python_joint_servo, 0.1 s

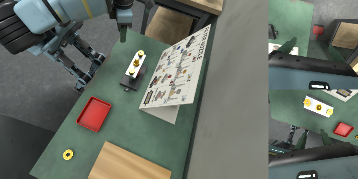R joints 169 27 -101 87 -51 102 25, 483 -129 263, -1 1 -100, 58 -82 -1, 48. L joints 159 43 -95 99 -63 104 -122, 487 221 197, 0 0 -100, 0 100 0, 110. Torso joints 262. Base. Camera 674 -513 650, -10 43 -90, 90 43 10
right.servo_j([2.958, 0.469, -1.755, 1.513, -0.896, 1.779, 0.437])
right.gripper.move(0.048)
left.servo_j([2.774, 0.755, -1.654, 1.736, -1.099, 1.807, -2.121])
left.gripper.move(0.110)
torso.move(0.262)
base.move(0.000, 0.000, 0.000)

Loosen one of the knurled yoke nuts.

right.servo_j([2.964, 0.406, -1.820, 1.442, -0.882, 1.735, 0.877])
left.servo_j([2.773, 0.756, -1.654, 1.736, -1.100, 1.806, -2.121])
